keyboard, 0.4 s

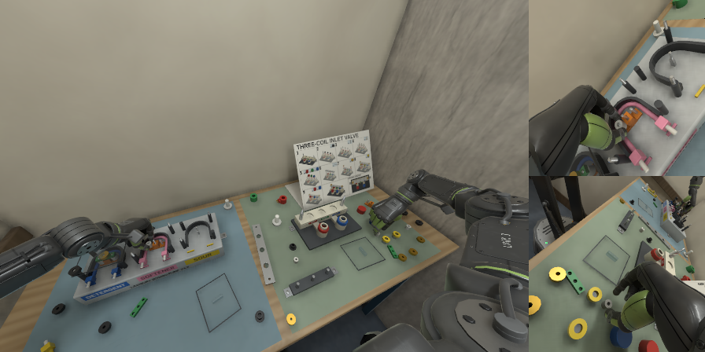R 444 575 409, 0 100 0, -93 0 -37, 14, tips 15 26 124, 15 67 126, 7 43 74, -10 40 66, -21 39 60. L -378 524 319, 0 100 0, 0 0 -100, 2, tips 15 -35 124, 16 -60 125, 6 -45 63, -11 -43 56, -22 -42 51. Base. Camera 1454, 0 61 79, 100 0 0

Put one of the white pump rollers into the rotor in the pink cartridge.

R> f19 w1 x9 thumb -1 5 0 index 0 -8 0 L> f5 z2 thumb -1 14 4 index -2 -13 3
